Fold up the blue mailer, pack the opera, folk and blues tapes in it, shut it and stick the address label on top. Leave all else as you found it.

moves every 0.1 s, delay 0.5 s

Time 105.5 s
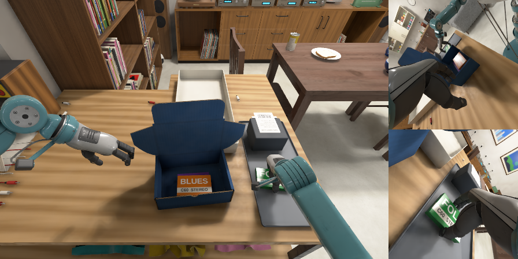C546 R566646330521598497513500599065t516507625i520588625m504587626e582613242 L444612325499598517400500496060t516490625i521416625m504416625e379576262 E500546

R441487505499490500500e471498526
R437495503500492500500e478494527
R436499498500494500500e482491528
R437501494e473493522
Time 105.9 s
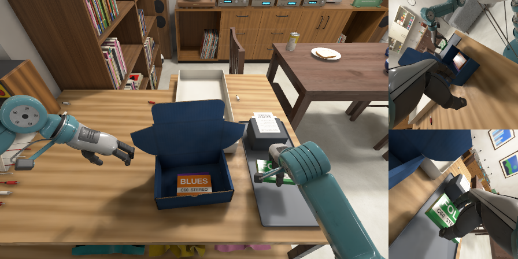C546 R558627327521598499507500600065t516507625i520587625m504587626e580612248 L444612325499598517400500496060t516490625i521416625m504416625e379576263 E500546

R436501492500497501500
R437501492500497501500
R445509495500497501500e463496505
R456519498t499513499i500494500m501493499e479494508
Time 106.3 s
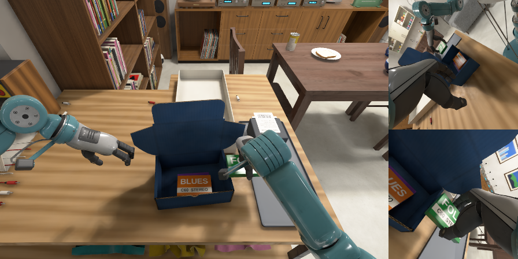C546 R535623329522598501495500600065t516507625i520587625m504587626e572611257 L444612325499598517400500496060t516490625i521416625m504416625e379576263 E500546

R475530501500499500500e494497504
R492535504
R500529503
R501518501
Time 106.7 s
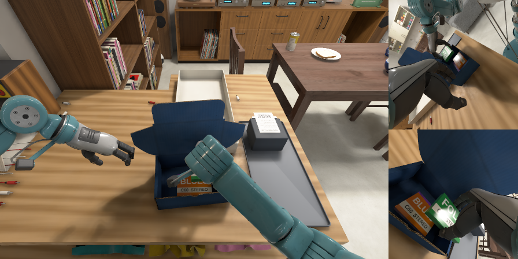C546 R505625326521598502490501600065t516507625i521587625m504587626e553608265 L444612325499598517400500496060t516490625i521416625m504416625e380576263 E500546

R500508500
hold
hold
R501501500t500510500i500496501m500495500 L517509503497497500500t499496500i500502500m500503500
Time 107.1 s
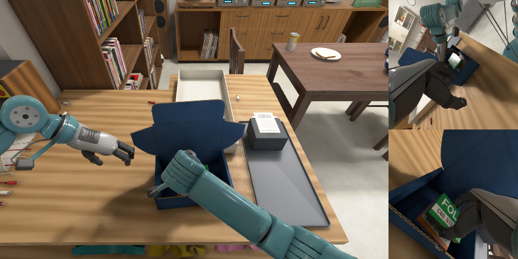C546 R498637327522598502490501599065t515507625i521587625m504587625e551607266 L444612325499598517400500496060t516490625i521416625m504416625e379576262 E500546

R501496499t500503500i500499500m500498500 L534517506493494499500t499490500i500508500m500508500
R504474497500499501500t500499500i500501500m500501500 L541520507492493499500t500487500i500512500m500512500
R510453496501497504500t500499500m500501500 L540519506493494499500t500489500i500512500m500512500
R531456497504490513500t500498500i500502500m500502500 L539519506493494499500t500497500i500502500m500501500
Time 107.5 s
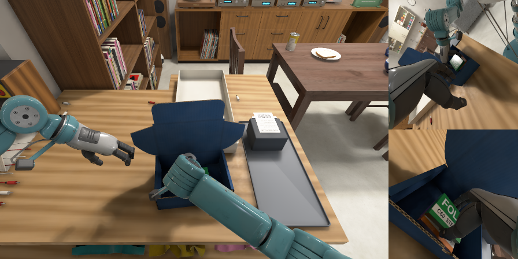C546 R498640327521598502490500599065t515507625i521587625m504587625e551608264 L444612325499598517400500496060t516490625i521416625m504416625e379576262 E500546

R553470501507482522500t500498500i500503500m500502500e580507478 L537520506493494499500t501487497i500508498m500504499
R566481503509478527500t500494500i500506500m500506500e600499464 L525522503496496499500t500498500i500503500m500502500
R566486503510478527500 L509523501t501493498i500507499m500504499
R553488502508482523500 L499521500t499504501i500499501m500501501
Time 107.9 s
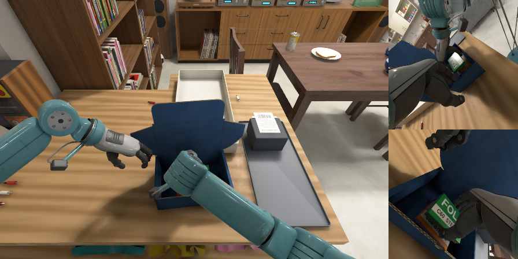C546 R500629326519598503488499599068t515505624i521588625m504588626e553608265 L460620327499600506401500487037t515479625i521426626m504427625e390584271 E500546

R541491503506487518500 L498516500
R535494504505489516500 L499514500m500500501
R533495503505489515500 L500514500
R523496503503493510500 L500510499
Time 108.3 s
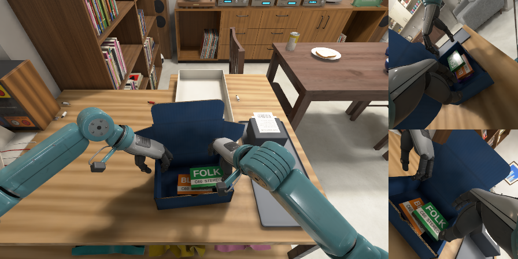C546 R523619327480597516463478590078t515500625i521594626m504593626e591606251 L470630328500600499402500481027t516473624i521432625m504430625e399589274 E500546

R510498502
hold
R499500500
R499500500500500501500t500501500i500499500m500499500 L500500500t500498500i500502500m500502500
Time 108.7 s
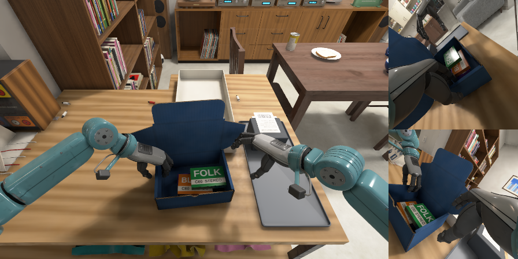C546 R539615328454587518454460579081t515499624i521595625m504595626e613593242 L470636328500600500402500481030t515475624i521431626m504430626e400591273 E500546

R498495504501497504500t500507500i500493500m500493500 L500506501t500495500i500506500m500506500
R496487509503493508500t500506500i500498500m500498500 L500514501500500501500
R495483513504491511500t500510501i500494501m500497500 L500515500t500495500i500506500m500506500
R495482513504491512500t500501500i500498500m500497500 L500511500t500496500i500506500m500506500
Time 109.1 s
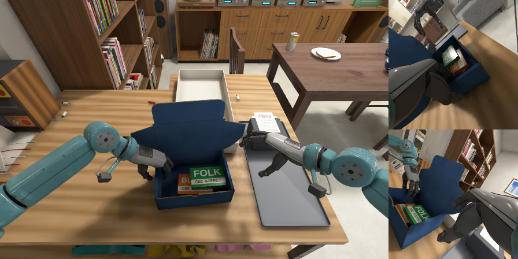C546 R541615328451585518454457578081t515498624i521595625m504595626e615591241 L470637328500600500402500481030t515476624i521431626m504430626e400592272 E500546

R495482513504491512500t500503500i500497500m500495500 L500506500t500496500i500506500m500506500
R494482513504491512500i500498499m500495499 Lt500496500i500506500m500506500
R494482513504491512500t500503500i500497500m500496500 Lt500496500i500506500m500500499
R495483513504491512500t500504500m500498500 Lt500496500i500507499m500499499
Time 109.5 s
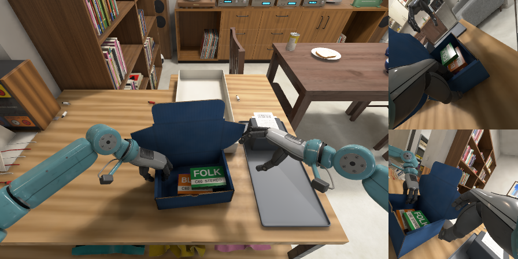C546 R540611331443580516453451573072t515504625i521591626m504591626e615590243 L470641328499600500402499481021t515471624i521436626m504436626e401592272 E500546

R495483514504491511500t501517499i500490500m500494500 Lt500495500i500502499
R494484516504492510500t500501500i500499500m500499500 Lt501492497i500507497m500504499
R495486518503495507500t500497500m500501500 L500503500t502481493i499514494m500508498
R496490519502497504500 L500506500t503472487i498522490m501511496
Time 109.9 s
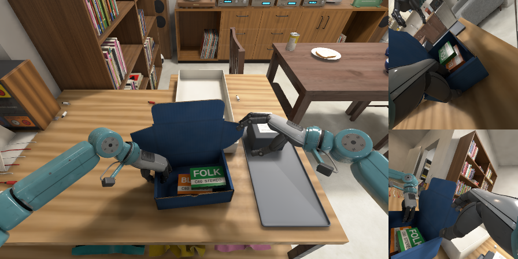C546 R537602337426566511454437562063t515508625i521586625m504585625e606596251 L471643328500600500402500481009t515466624i521443626m504441626e401593272 E500546

R497493521 L500508500t503472487m501510496
R497494521 L499509500
R498497515499500500500 L499509499
hold
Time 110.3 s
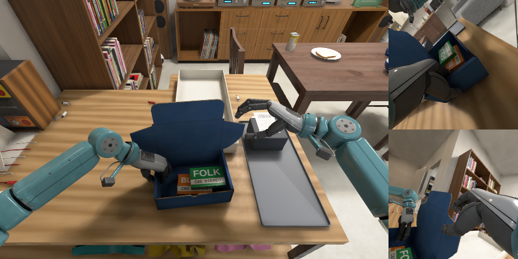C546 R534594344416554506457427553054t515513625i521583626m504583625e597598262 L471643328499600500402500481005t515464624i522445625m504442625e402593271 E500546

R500500502
hold
hold
hold
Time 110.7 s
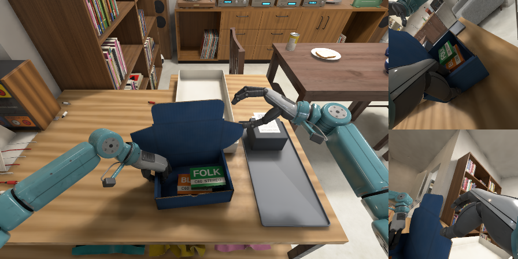C546 R533592352415552505457426552059t515510625i521584626m504584625e593595270 L471644329500600501402500481003t515463624i522446625m505444624e402594272 E500546

R500501501
R501502502
hold
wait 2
R481500498502500501500
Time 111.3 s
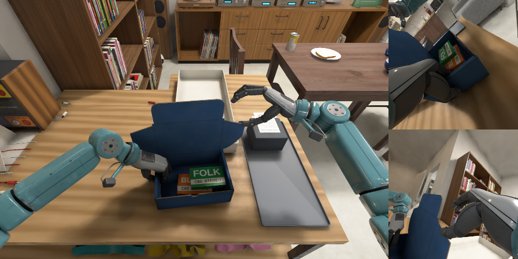C546 R533591352415552505457426552059t515510625i521584626m504584625e593595270 L471644329500600501402500481003t515463624i522446625m505444624e402594272 E500546

R463501496505499501500e487508499
R458502495508498501500
R464502495513496503500
R479503495522492505500
R494505496530489506500
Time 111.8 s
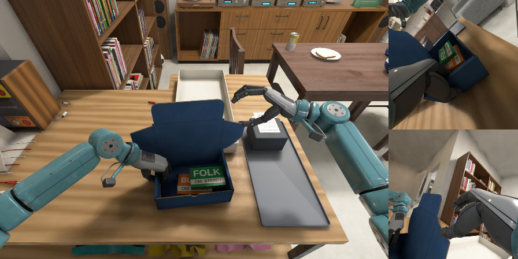C546 R533592352415552505457426552059t515510625i521584626m504584625e593595270 L471644329500600501402500481003t515463624i522446625m505444624e402594272 E500546

R500507498534487506500
R500512500534487504500i501499500
R500520503527489502500t494499499
R500527506518492500500t492498499i502496500
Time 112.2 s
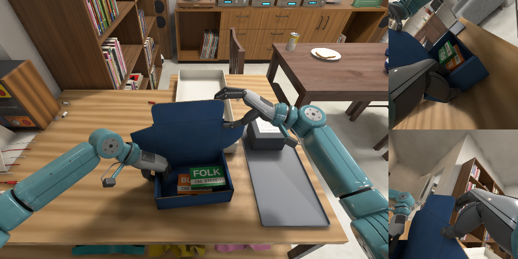C546 R517592350413549508458419541060t515510625i521584626m504584625e585599271 L471644329500600501402500481003t515463624i522446625m505444624e402594272 E500546

R499531505509496500500t491496499
R499537502495502499500t491493500i502491501
R500535501488505498500t491492500i502490501
R500523501491504498500t493491500i501489500
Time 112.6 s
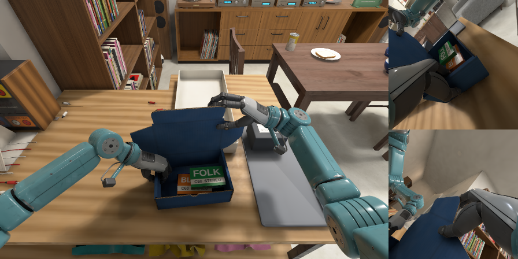C546 R516595349408536513462408486059t521512625i520587625m504584625e573593282 L471644329500600501402500481003t515463624i522446625m505444624e402594272 E500546

Rm501493500
R500506502t499501500i499498500m501499500
Rt501508500i499499500m500498500
Rt502512499i499497500m500497499
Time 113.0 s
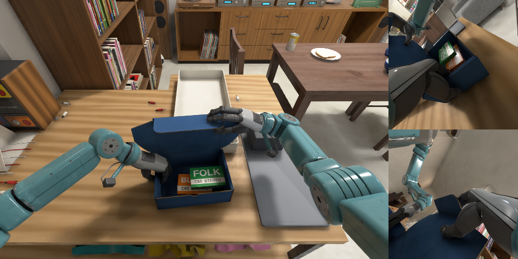C546 R516606350407534513464408481060t516513624i521588625m504589625e568589287 L471644329500600501402500481003t515463624i522446625m505444624e402594272 E500546

Rm500496500 L500501501500500500500
Rt502508499i499494500m500494500
Rt501506500i499493500m500493500
Rt501505500i500493500m500492500
